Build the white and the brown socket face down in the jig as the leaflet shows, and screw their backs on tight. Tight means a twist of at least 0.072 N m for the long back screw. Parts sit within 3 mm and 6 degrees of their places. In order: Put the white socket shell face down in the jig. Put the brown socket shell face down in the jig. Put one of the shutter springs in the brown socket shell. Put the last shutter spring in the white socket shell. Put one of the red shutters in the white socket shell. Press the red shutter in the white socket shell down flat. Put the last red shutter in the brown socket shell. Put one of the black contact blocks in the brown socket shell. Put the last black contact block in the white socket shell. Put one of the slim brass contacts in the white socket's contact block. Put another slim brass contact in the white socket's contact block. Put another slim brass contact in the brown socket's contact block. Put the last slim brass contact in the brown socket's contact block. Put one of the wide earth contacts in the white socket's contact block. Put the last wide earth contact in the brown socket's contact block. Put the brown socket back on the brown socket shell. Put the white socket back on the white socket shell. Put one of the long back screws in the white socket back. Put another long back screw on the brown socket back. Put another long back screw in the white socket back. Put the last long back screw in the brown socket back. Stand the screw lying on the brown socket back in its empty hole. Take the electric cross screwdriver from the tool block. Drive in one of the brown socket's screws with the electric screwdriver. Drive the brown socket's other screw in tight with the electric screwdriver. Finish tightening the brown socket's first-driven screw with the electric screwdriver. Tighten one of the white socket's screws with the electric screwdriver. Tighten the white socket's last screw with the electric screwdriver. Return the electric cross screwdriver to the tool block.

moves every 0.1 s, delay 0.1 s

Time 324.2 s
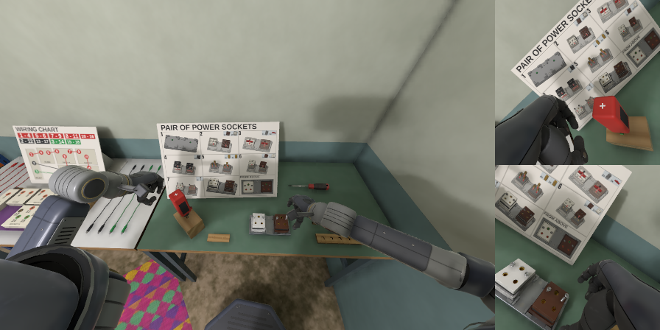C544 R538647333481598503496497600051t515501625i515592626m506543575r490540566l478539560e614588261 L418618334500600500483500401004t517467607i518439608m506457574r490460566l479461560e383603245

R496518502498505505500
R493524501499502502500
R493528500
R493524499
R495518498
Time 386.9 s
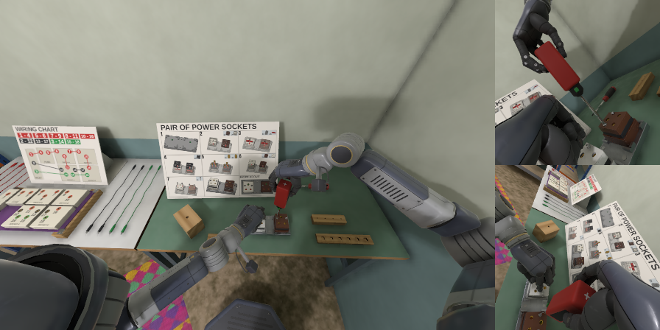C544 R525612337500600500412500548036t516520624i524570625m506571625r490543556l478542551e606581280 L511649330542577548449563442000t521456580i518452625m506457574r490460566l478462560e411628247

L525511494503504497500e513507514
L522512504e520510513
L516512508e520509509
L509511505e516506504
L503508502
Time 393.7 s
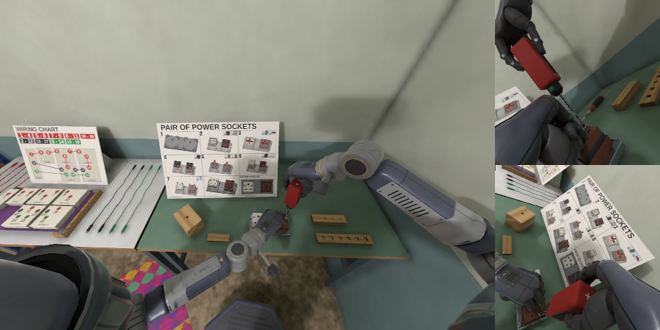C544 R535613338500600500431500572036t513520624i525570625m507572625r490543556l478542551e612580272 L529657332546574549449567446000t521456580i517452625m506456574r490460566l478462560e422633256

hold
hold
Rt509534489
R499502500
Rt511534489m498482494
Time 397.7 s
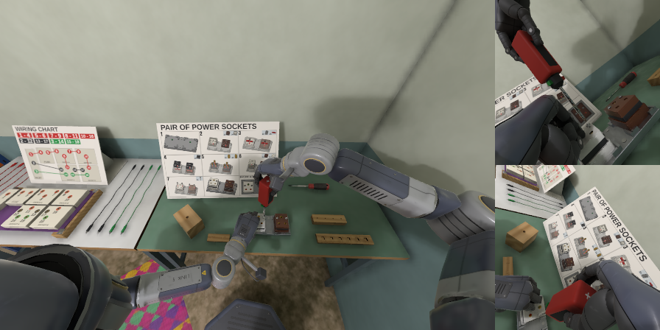C544 R511609338500600500431500572036t515520624i524571625m506572626r490543556l478542551e600573289 L505657332529574560468567433000t521456580i517452625m506456574r490460566l478462560e405624265

hold
hold
R498501502
R498502503 Li500502499
hold
R499499500 Li500503499
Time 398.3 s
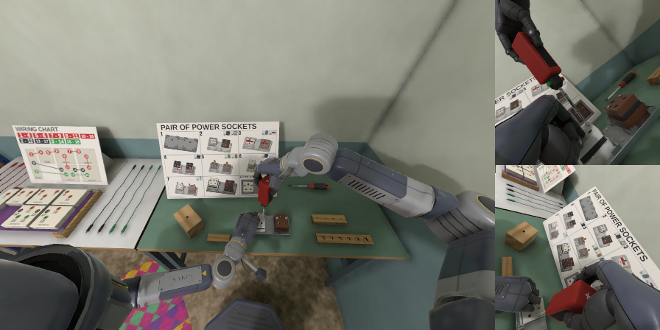C544 R511610338500600500431500572036t515520624i524571625m506572626r490543556l478542551e599574289 L505657332529574560468567433000t521456580i517451625m506456574r490460566l478462560e405624265

Li501504499
Li501503499
R499499499 Li500502499
R499500499 L499502499500500500500
R499501499 L499502499i499500500
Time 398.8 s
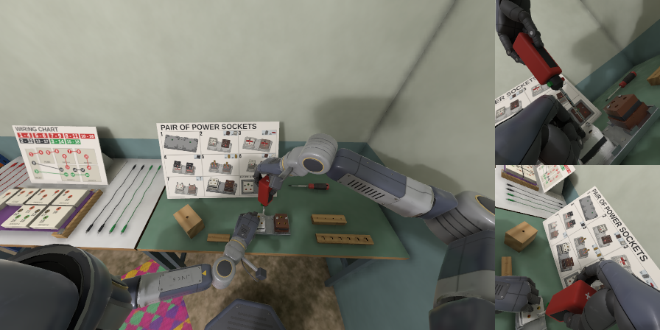C544 R511610339500600500431500572036t515520624i524571625m506572626r490543556l478542551e599574289 L505657332529574560468567433000t521456580i517453624m506456574r490460566l478462560e405624265

R499502499
R499502499
Li500501500
hold
Li500502499
hold
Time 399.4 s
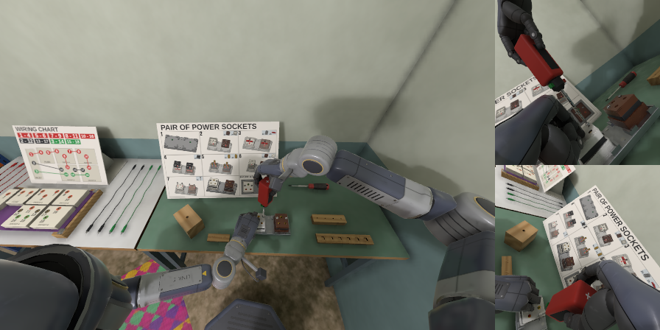C544 R511611339500600500431500572036t515520624i524571625m506572626r490543556l478542551e599575289 L505657332529574560468567433000t521456580i517451625m506456574r490460566l478462560e405624265

Li500503499
R498501499 Li500501500
R498503499
R499504499t503533489m500483493 Li500503499
R499504499
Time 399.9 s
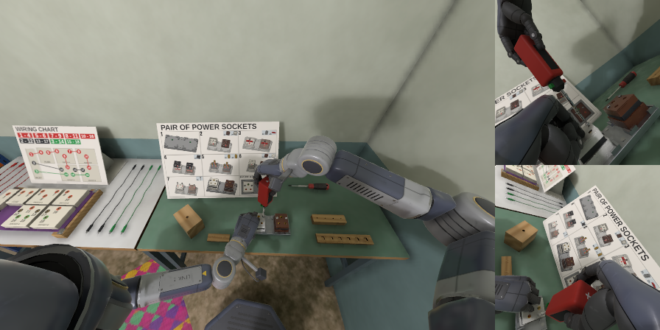C544 R511612339500600500431500572036t514520624i524571625m506572626r490543556l478542551e599575289 L505658332529574560468567433000t521456580i517451625m506456574r490460566l478462560e405624265

R499505499
hold
hold
hold
Li501503499
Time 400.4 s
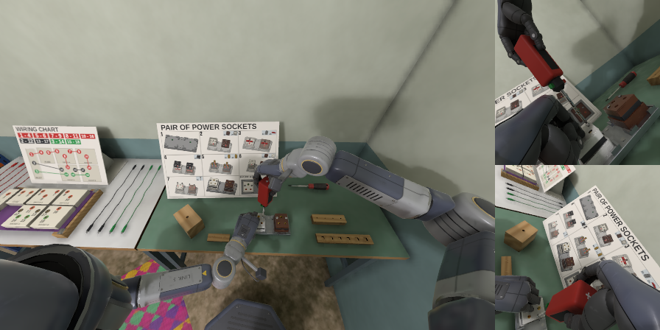C544 R511612339500600500431500572036t514520624i524570625m506571625r490543556l478542551e599575289 L505658332529574560468567433000t521456580i517452625m506456574r490460566l478462560e405624265

Rt505533490
hold
Li500504499
R500505499
hold
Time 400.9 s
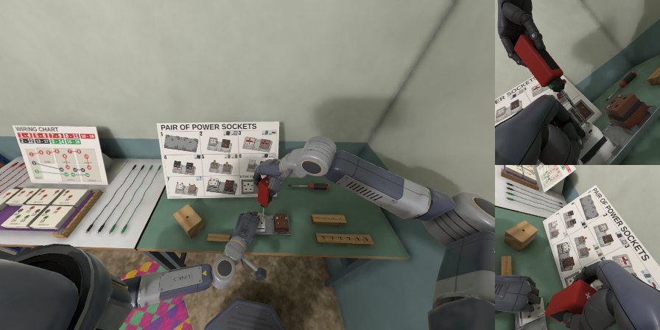C544 R511612339500600500431500572036t515520624i524570625m506571625r490543556l478542551e599575289 L505657332529574560468567433000t521456580i517452625m506456574r490460566l478462560e405624265

hold
Li500502499
hold
R499505498 Li500501500
hold
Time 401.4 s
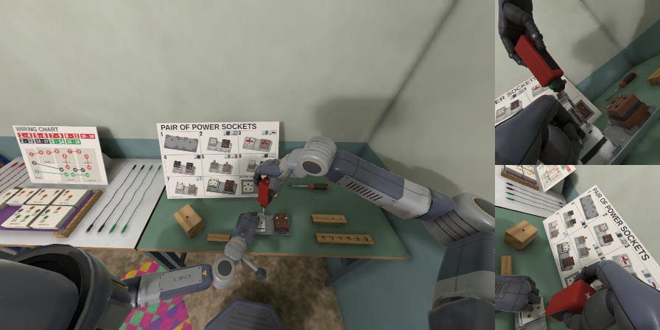C544 R511612339500600500431500572036t516520624i524570625m506571625r490543556l478542551e599575289 L505657332529574560468567433000t521456580i517453624m506456574r490460566l478462560e405624265

hold
R499505499
hold
hold
hold
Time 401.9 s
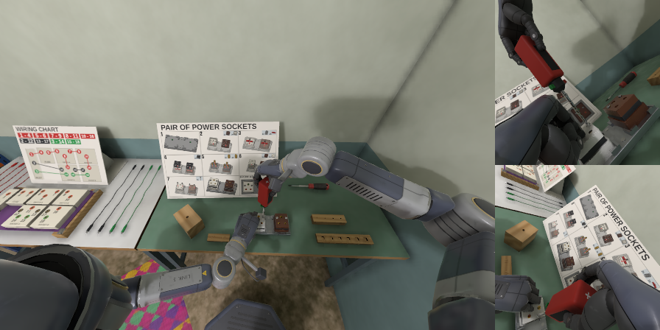C544 R511612339500600500431500572036t516520624i524570625m506571625r490543556l478542551e599575289 L505657332529574560468567433000t521456580i517452624m506456574r490460566l478462560e405624265

R499505499
hold
hold
R499506498
hold
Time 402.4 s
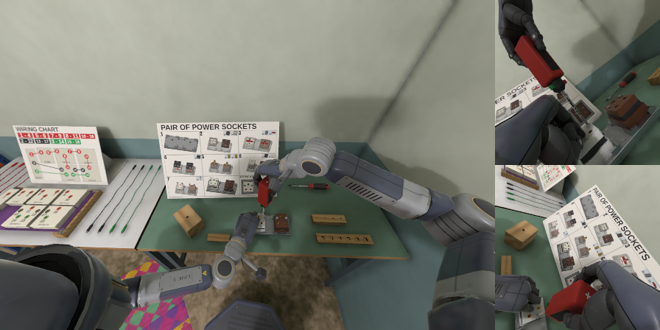C544 R511612339500600500431500572036t516520624i524570625m506571625r490543556l478542551e599575289 L505657332529574560468567433000t521456580i517452624m506456574r490460566l478462560e405624265

hold
hold
hold
hold
R499505499
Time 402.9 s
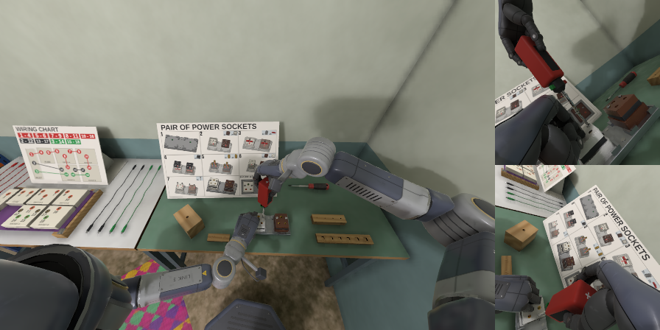C544 R511612339500600500431500572036t516520624i524570625m506571625r490543556l478542551e599575289 L505657332529574560468567433000t521456580i517452624m506456574r490460566l478462560e405624265

hold
hold
hold
hold
hold
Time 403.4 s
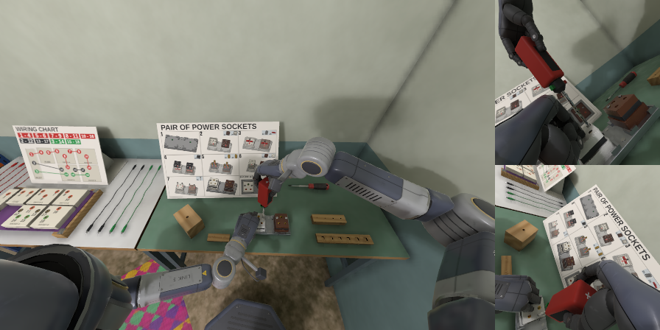C544 R511613339500600500431500572036t516520624i524570625m506571625r490543556l478542551e599575289 L505657332529574560468567433000t521456580i517452624m506456574r490460566l478462560e405624265

hold
hold
hold
hold
Li500501499
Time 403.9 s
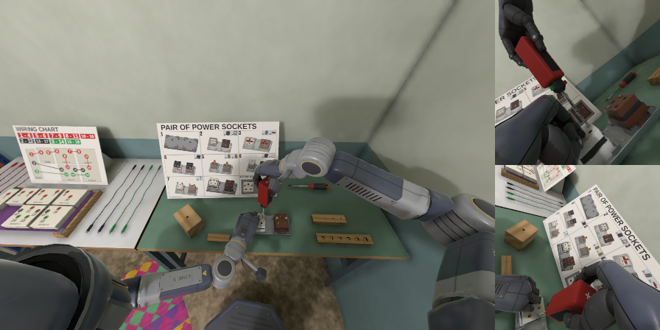C544 R511613339500600500431500572036t516520624i524570625m506571625r490543556l478542551e599575289 L505657332529574560468567433000t521456580i517452624m506456574r490460566l478462560e405624265

hold
hold
Li500499500
hold
hold
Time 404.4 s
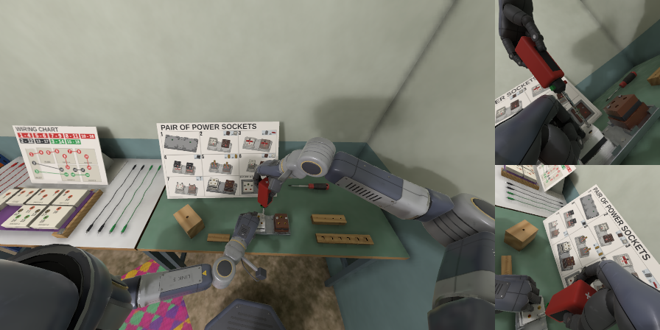C544 R511613339500600500431500572036t516520624i524570625m506571625r490543556l478542551e599576289 L505657332529574560468567433000t521456580i517453624m506456574r490460566l478462560e405624265

hold
hold
R499503499500501500500t506534489 Li499498500
hold
Li499497500
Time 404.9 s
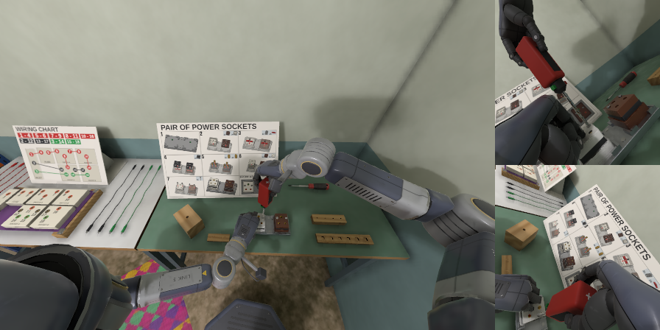C544 R511613339500600500431500572036t513520624i524570625m507572625r490543556l478542551e599576289 L505657332529574560468567433000t521456580i517453624m506456574r490460566l478462560e405624265

Li499497501
Rt510534489i497485496 Li499496501
hold
hold
Rt513534489
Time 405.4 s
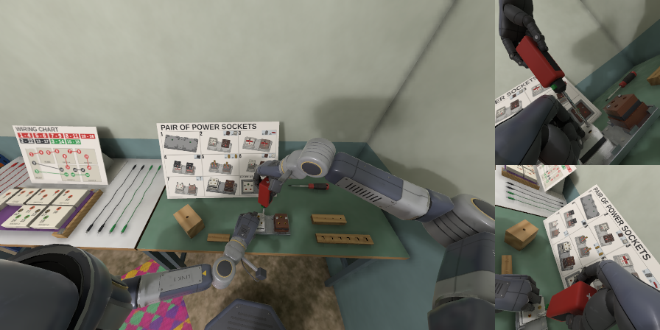C544 R511613339500600500430500572036t511520624i524569625m507572625r490543556l478542551e599576289 L505658332529574560468567433000t521456580i517451625m506456574r490460566l478462560e405624265

Li499496501
hold
hold
Rt514534489m498482493
hold
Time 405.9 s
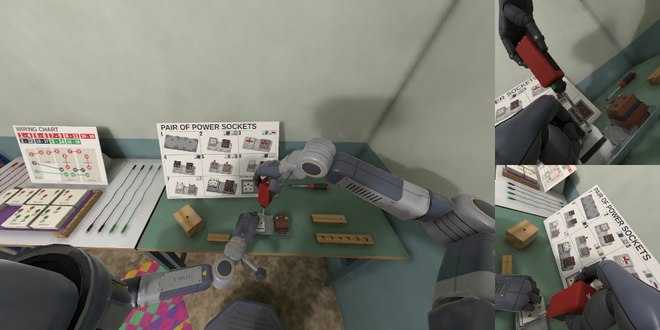C544 R511613339500600500430500572036t512520624i524569625m507572625r490543556l478542551e599576289 L505658332529574560468567433000t521456580i517451625m506456574r490460566l478462560e405624265

hold
hold
hold
hold
R499500499t514535488 L499502500
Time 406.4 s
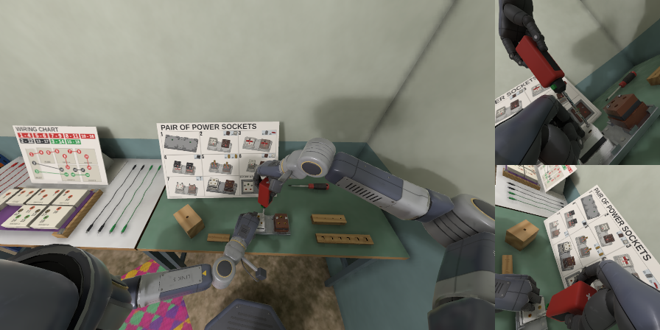C544 R511613339500600500430500571036t513520624i524569625m506572625r490543556l478542551e599576289 L505658332529574560468567433000t521456580i517451625m506456574r490460566l478462560e405624265

R499498499 L499503500i499496501
R499498500500501500500
R498498500500499500500
R498497499500496500500t506535489m499485495 Li499497500
R498497499501493500500
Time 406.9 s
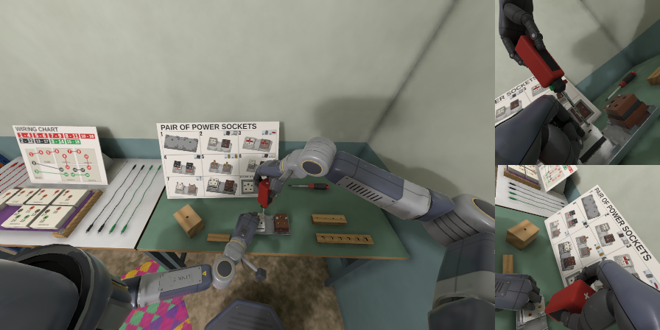C544 R511613339500600500429500571036t520519624i523571625m506570625r490543556l478542551e599576289 L505658332529574560468567433000t521456580i517450625m506456574r490460566l478462560e405624265

R498498499501492500500
R497497499500492500500t503534488i499483495 Li499496501
R497496499
R498495499500499500500t500533489i499482495m501487494
R499494499t499533489 Li499497500
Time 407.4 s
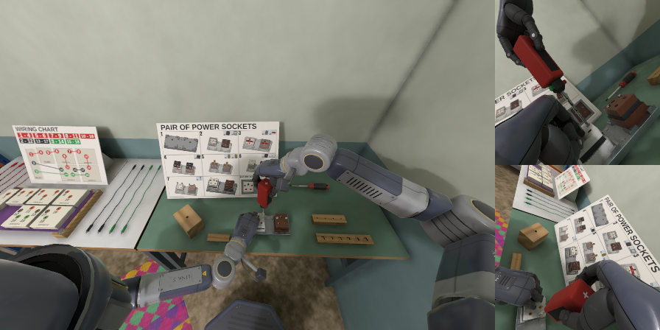C544 R511612339500600500421500561035t523520624i523571625m504569625r490543556l478542551e599576289 L505658332529574560468567433000t521456580i517450625m506456574r490460566l478462560e405624265

R499493499e502494500
R499494499t497533489m500486495
R499494499
Li500498500
hold
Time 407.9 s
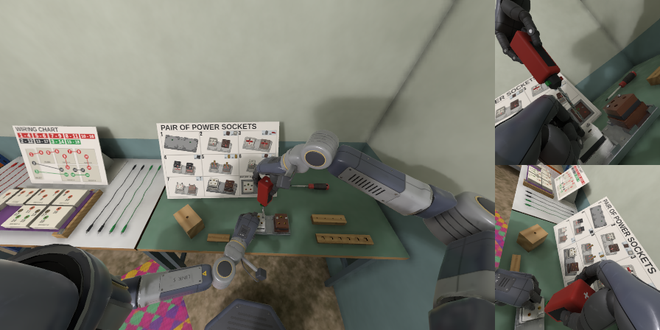C544 R511610339500600500421500561035t520520624i523571625m506570625r490543556l478542551e599574289 L505658332529574560468567433000t521456580i517450625m506456574r490460566l478462560e405624265

Rt498533489m500485494
hold
R498498500
R492496502501503500500 L499502499
R487494503502507500500 L499501499
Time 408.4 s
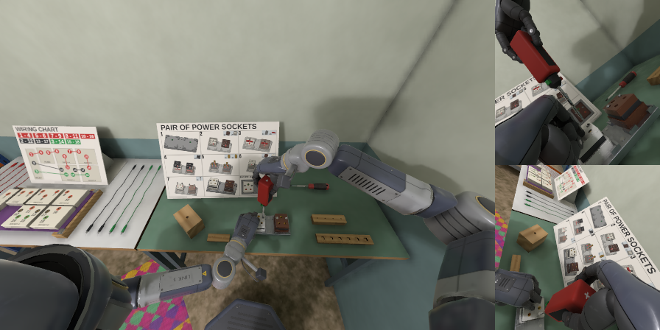C544 R511609339500600500421500561036t518520624i524571625m506571625r490543556l478542551e599574289 L505658332529574560468567433000t521456580i517450625m506456574r490460566l478462560e405624265

R484496501501508500500
R485499498501507500500 Li499497500
R487501495502506500500t499533489i498483495 Li499497500
R489502494502505500500 Li499497500
R492501495 Li499497500
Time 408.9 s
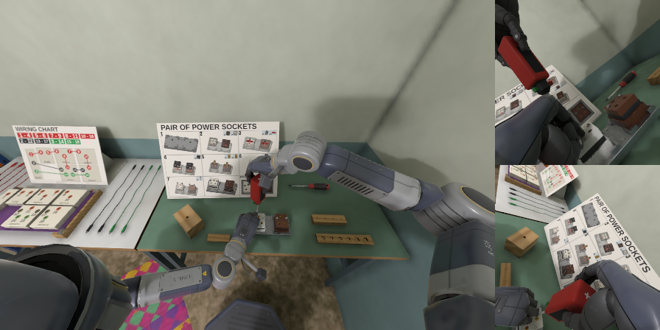C544 R504609339500600503429498571036t517520624i523571625m506571625r490543556l478542551e595572293 L505658332529574560468567433000t521456580i517450625m506456574r490460566l478462560e405624265

Li499497500
hold
hold
hold
R498501497500501499500 Li499497500
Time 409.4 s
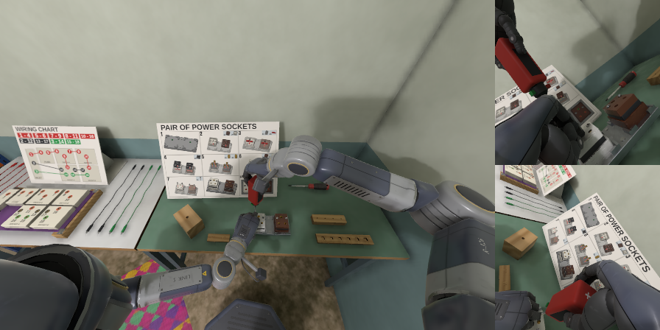C544 R502609338500600503431498572036t515521624i523571625m506572625r490543556l478542551e594572294 L505658332529574560468567433000t521456580i517450625m506456574r490460566l478462560e405624265

R497503496 Li499497500
R497502497
hold
Li499496500
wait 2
R498500499
R497502499
